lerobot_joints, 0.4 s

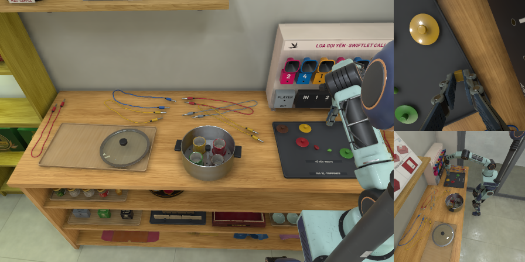R joints -12 66 -43 70 45 60 -112, 643 -121 53, 1 -1 -100, 97 -22 1, 17. Torso joints 402. Base. Camera -319 443 1006, 68 4 -73, 3 -100 -3
{"j1.pos": -11.7, "j2.pos": 66.0, "j3.pos": -43.2, "j4.pos": 69.5, "j5.pos": 45.4, "j6.pos": 60.5, "j7.pos": -112.4, "grip.pos": 12, "t1.pos": 402.5, "forward.pos": 0.0, "left.pos": 0.0, "turn_left.pos": 0.0}

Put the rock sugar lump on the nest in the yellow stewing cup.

{"j1.pos": -23.1, "j2.pos": 59.2, "j3.pos": -45.1, "j4.pos": 79.1, "j5.pos": 44.4, "j6.pos": 59.5, "j7.pos": -107.8, "grip.pos": 11, "t1.pos": 401.7, "forward.pos": 0.0, "left.pos": 0.0, "turn_left.pos": 0.0}
